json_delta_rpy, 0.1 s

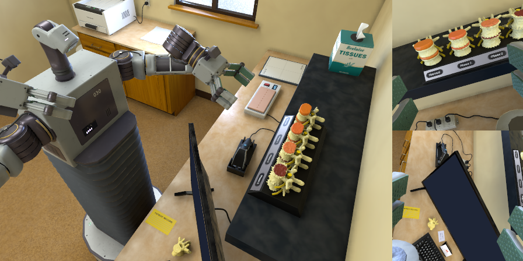R 283 -182 1528, 44 63 -64, 89 -19 42, 112. L 632 135 1490, 91 -2 -42, -2 -100 0, 112. Camera 811 -440 1957, -34 59 -73, 87 49 -1

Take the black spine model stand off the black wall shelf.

{"right": {"position": {"x": -0.1, "y": -0.3, "z": 0.0}}, "left": {"position": {"x": 7.1, "y": -6.8, "z": 5.3}, "rotation": {"roll": -0.4, "pitch": -0.3, "yaw": 0.8}}}
